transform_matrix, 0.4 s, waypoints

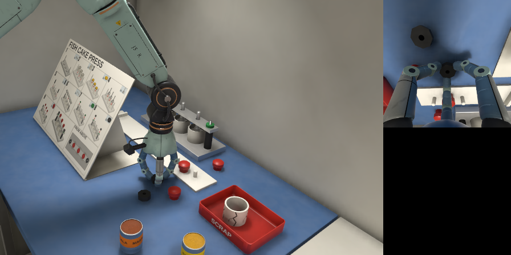R 451 -173 19, -1 0 -100, 55 84 0, 27, tips 0 -21 146, 19 11 146, -19 10 146. Base. Camera -19 -799 595, 60 65 -47, 76 -64 9
matrix: -0.838 0.546 -0.008 0.451 0.546 0.838 0.000 -0.173 0.007 -0.005 -1.000 0.019; gripper: 0.027; thumb: 0.000 -0.021 0.146; index: 0.019 0.011 0.146; middle: -0.019 0.010 0.146
base: 0.000 0.000 0.000

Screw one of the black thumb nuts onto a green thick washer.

matrix: -0.838 0.546 -0.008 0.451 0.546 0.838 0.000 -0.173 0.007 -0.005 -1.000 0.070; gripper: 0.012; thumb: 0.000 -0.011 0.142; index: 0.006 0.003 0.140; middle: -0.006 0.003 0.140
